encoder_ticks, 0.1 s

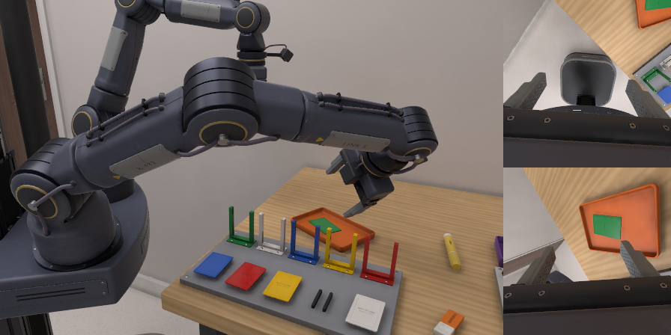R joints 23 55 31 54 -1 85 -12, 590 -178 110, -14 69 -71, 15 -69 -71, 89. L joints -36 28 -5 81 -15 82 35, 444 39 232, 0 0 -100, 0 -100 0, 110. Torso joints 436. Camera 256 -840 409, 20 92 -33, 98 -21 0
2307,2673,2400,2661,2035,3014,1913,89,1638,2366,1990,2971,1879,2980,2444,110,436

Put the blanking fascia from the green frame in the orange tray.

2303,2667,2400,2625,2038,3057,1918,89,1638,2366,1990,2971,1879,2981,2444,110,436
